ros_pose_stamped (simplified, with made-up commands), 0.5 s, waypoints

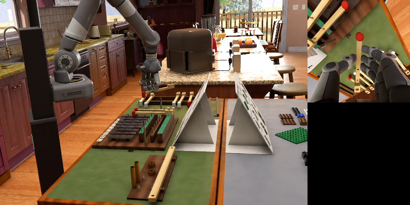R 514 20 156, 0 5 -100, -22 97 5, 10, tips 0 -18 176, 30 15 178, 0 15 179, -30 15 179. Base. Camera -164 -1785 627, 34 90 -27, 93 -37 -6
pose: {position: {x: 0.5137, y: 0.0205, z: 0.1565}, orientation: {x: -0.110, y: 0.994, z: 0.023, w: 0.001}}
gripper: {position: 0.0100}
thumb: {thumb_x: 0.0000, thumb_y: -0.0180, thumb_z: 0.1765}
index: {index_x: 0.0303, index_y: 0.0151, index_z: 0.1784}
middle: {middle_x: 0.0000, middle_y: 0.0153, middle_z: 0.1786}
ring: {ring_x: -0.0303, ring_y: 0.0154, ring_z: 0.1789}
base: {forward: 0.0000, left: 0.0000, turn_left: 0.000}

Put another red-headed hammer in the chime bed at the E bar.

pose: {position: {x: 0.4563, y: -0.0620, z: 0.1772}, orientation: {x: 0.073, y: 0.997, z: 0.024, w: 0.009}}
gripper: {position: 0.0000}
thumb: {thumb_x: 0.0000, thumb_y: -0.0113, thumb_z: 0.1743}
index: {index_x: 0.0303, index_y: 0.0120, index_z: 0.1771}
middle: {middle_x: 0.0000, middle_y: 0.0121, middle_z: 0.1772}
ring: {ring_x: -0.0303, ring_y: 0.0121, ring_z: 0.1774}
